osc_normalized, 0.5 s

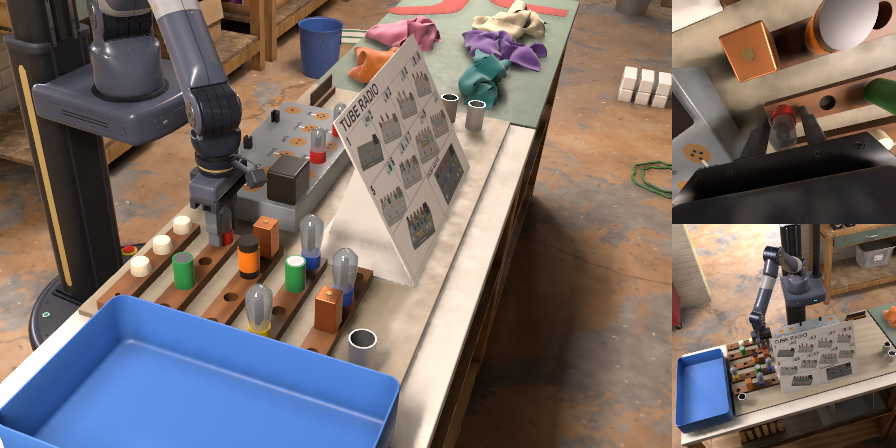R 502 -296 51, 0 2 -100, 11 -99 -2, 44. Base. Camera 1097 -1101 750, -36 74 -57, 89 46 4

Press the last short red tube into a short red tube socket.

[0.002, -0.002, 0.000, 0.000, 0.000, 0.000, 1.00, 0.000, 0.000, 0.000]
